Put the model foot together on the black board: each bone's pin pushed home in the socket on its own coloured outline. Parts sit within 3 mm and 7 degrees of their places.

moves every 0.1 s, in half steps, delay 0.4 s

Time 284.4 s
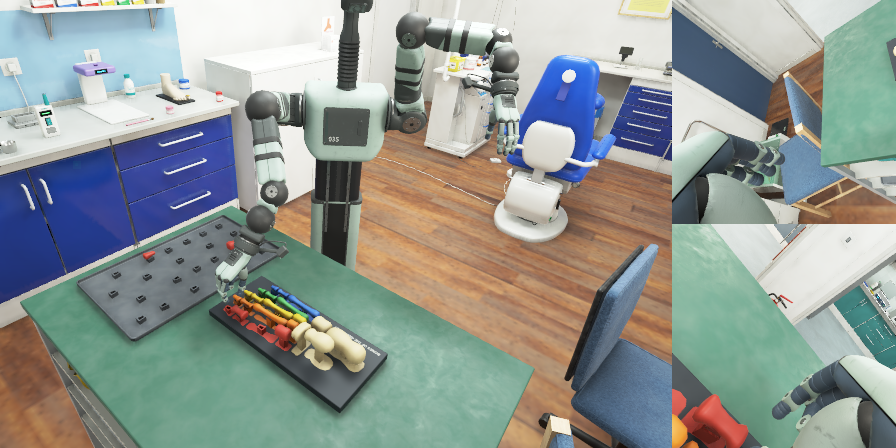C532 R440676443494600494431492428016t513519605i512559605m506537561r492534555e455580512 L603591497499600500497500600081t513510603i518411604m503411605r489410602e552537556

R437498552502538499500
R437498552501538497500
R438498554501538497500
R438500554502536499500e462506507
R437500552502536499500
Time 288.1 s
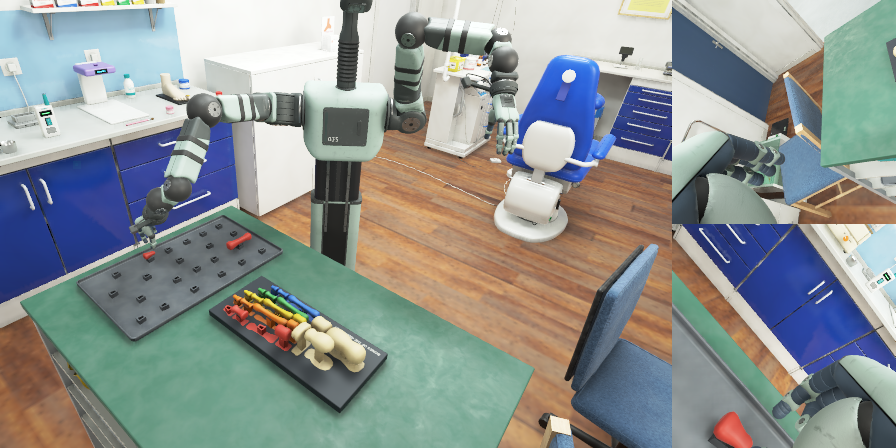C532 R369685500500600500423500564016t513519605i512559605m505536562r492534555e415591523 L602591496499600500497500600081t513510603i518411604m503411605r489410602e552537556

R503510503
hold
hold
R501498502t500502500i500499500
Rt500506500i500496500
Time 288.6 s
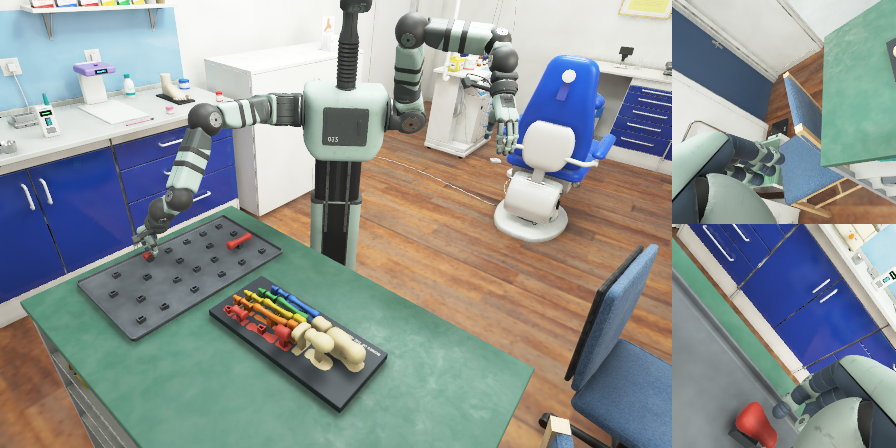C532 R369691500500600500423500564016t513519605i512559605m505536562r492534555e416595522 L602591496499600500497500600081t513510603i518411604m503411605r489410602e552537556

hold
Rt500505500i500495500
Rt500505500i500495500
Rt500505500i501495500
Rt500505500i501495500
Rt500503499i500497499
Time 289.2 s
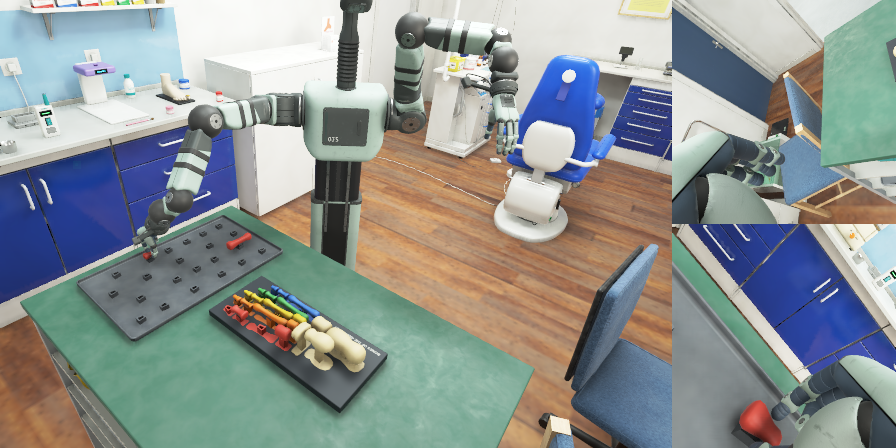C532 R369691500500600500423500564010t513524605i513556605m505536562r492534555e416596522 L602591496499600500497500600081t513510603i518411604m503411605r489410602e552537556

Rt501507497i501493497m500500498r500500499
Rt501510496i501490496m500500497r500500497
hold
Rt501510497m500500497
Rm500500497r500500498
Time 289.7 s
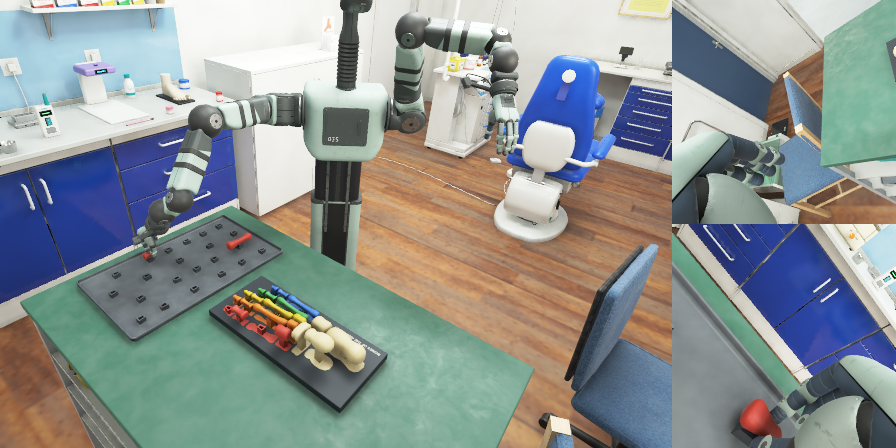C532 R369691500500600500423500564005t513527605i513553606m505536563r492534555e416596522 L602591496499600500497500600081t513510603i518411604m503411605r489410602e552537556

Rr500500498
Rm500500497r500500498
hold
R503492503m500500497r500500498
R503488503
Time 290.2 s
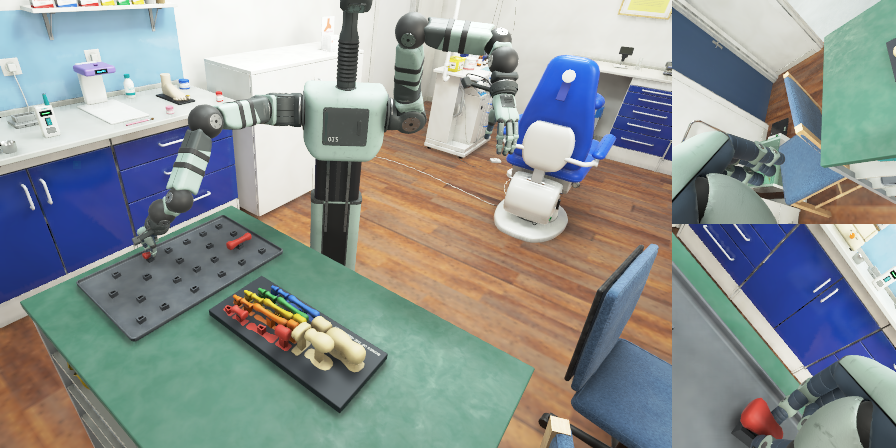C532 R369691500500600500423500564004t513528604i513552605m505537557r492534551e416596522 L602591496499600500497500600081t513510603i518411604m503411605r489410602e552537556

R501482502
R503476501m500501498r500501498
R508458499500494500500
R514444492500486500500
R528444480501476502500
R545452469501468502500
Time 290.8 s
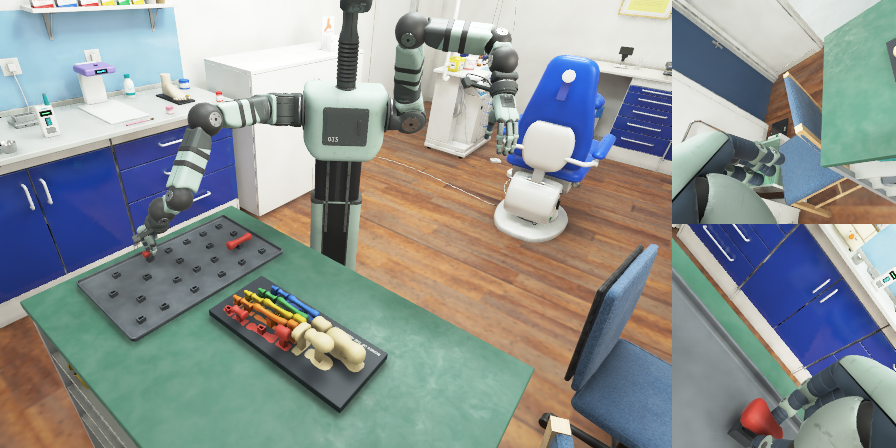C532 R369689500500600500423500564004t513528604i513552605m505537554r492534549e416593522 L602591496499600500497500600081t513510603i518411604m503411605r489410602e552537556

R555466460501464502500
R560478456501464502500
R560488456498464501500
R560494456498464501500
R560498456498464501500
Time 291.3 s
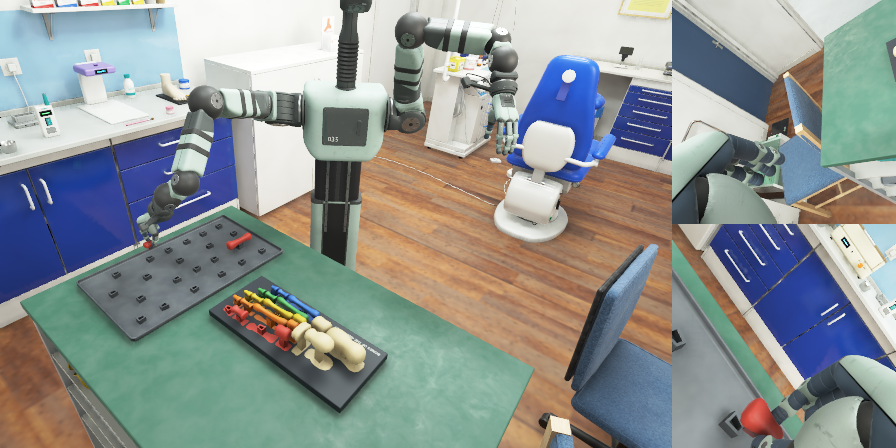C532 R376677494500600500412500547005t513528604i513552605m505538553r492535547e419580524 L602591497499600500497500600081t513510603i518411604m503411605r489410602e552537556

R562498455501462502500
R562498455501462502500
R562498455498464501500
R560498456498464501500
R558498457498464501500
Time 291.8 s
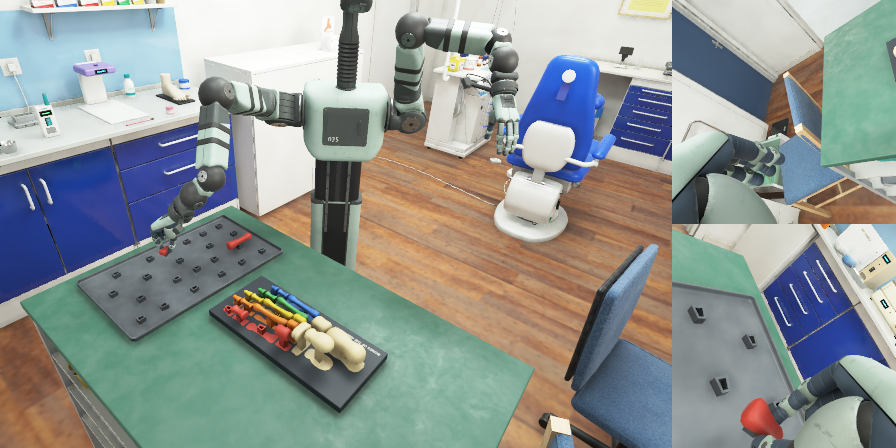C532 R392675482498600499401499515005t513528604i513552605m505538553r492535547e428576520 L602591496499600500497500600081t513510603i518411604m503411605r489410602e552537556

R559498454498464501500
R559498454498464501500
R560498456498464501500
R560498456498464501500
R560498456498464501500
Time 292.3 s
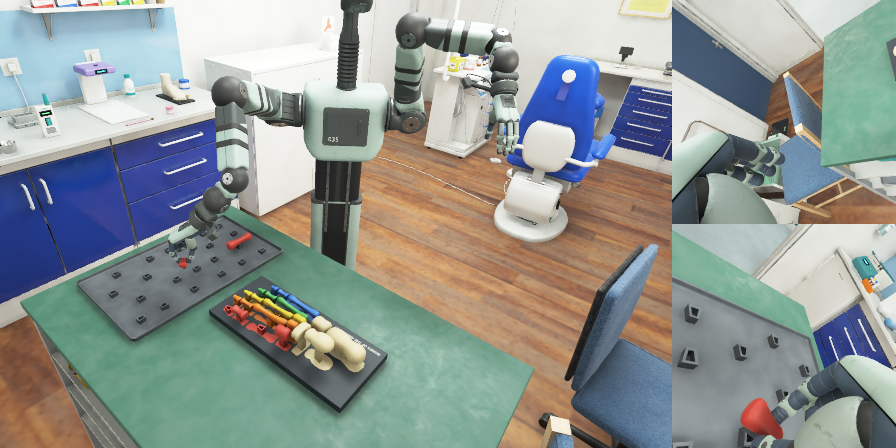C532 R409675468498600498403497478005t513528604i513552605m505538553r492535547e437575517 L602591496499600500497500600081t513510603i518411604m503411605r489410602e552537556

R560498456498464501500
R558500457498464501500
R557500455498464501500
R552510459498464501500
R545522467498468501500
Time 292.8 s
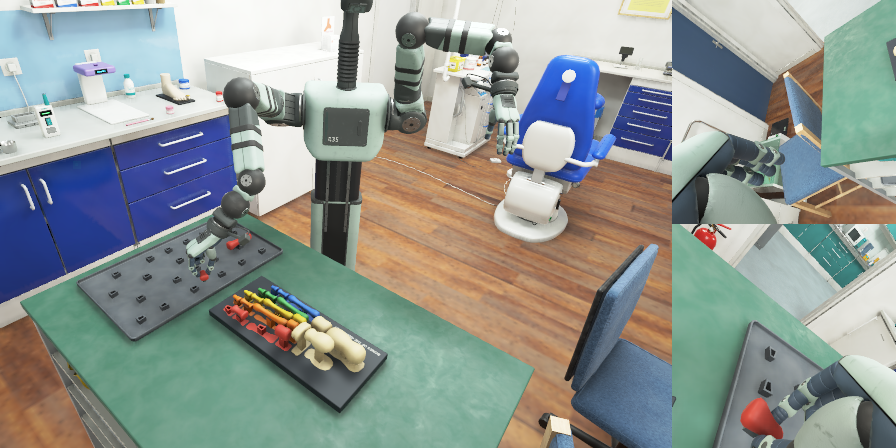C532 R425675455498600496415496447005t513528604i513552605m505538553r492535547e444575515 L602591496499600500497500600081t513510603i518411604m503411605r489410602e552537556

R526532483498480501500
R510532494
R500522500500498500500
hold
hold
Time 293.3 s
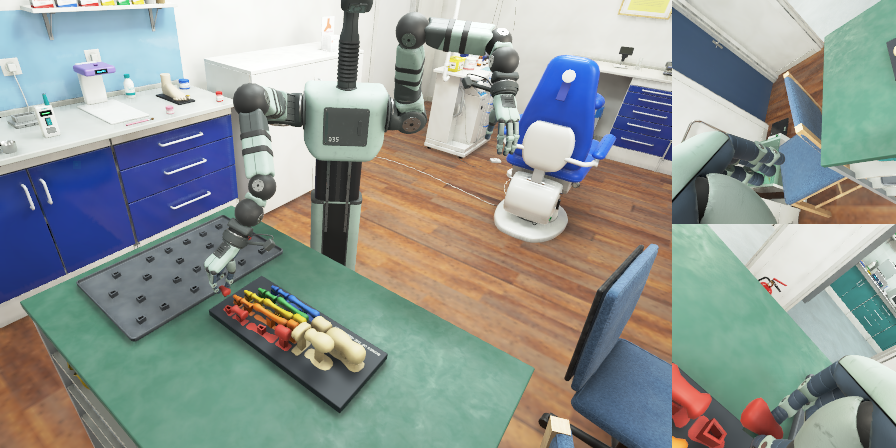C532 R437678445498600495433495426005t513528604i513552605m505538553r492535547e450580512 L603591496499600500497500600081t513510603i518411604m503411605r489410602e552537556

hold
hold
hold
R499498503
hold
hold
